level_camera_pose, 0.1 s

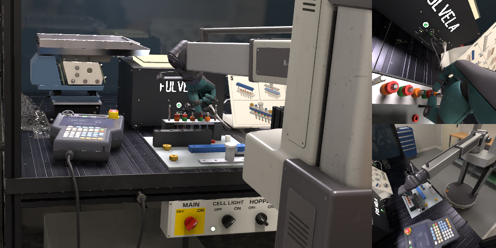R 79 423 1880, 30 95 -8, 25 1 97, 0, tips 18 35 105, 20 58 104, 7 32 70, -8 28 65, -17 31 56. Base. Camera 509, 1 23 97, 100 -6 0
R520606720530595492525501597000t500500500i500500500m500500500r500500500l500500500 B500500500

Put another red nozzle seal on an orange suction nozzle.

R520606720530595492525501597005t499493500i498508501m500501511r500501506l500500508
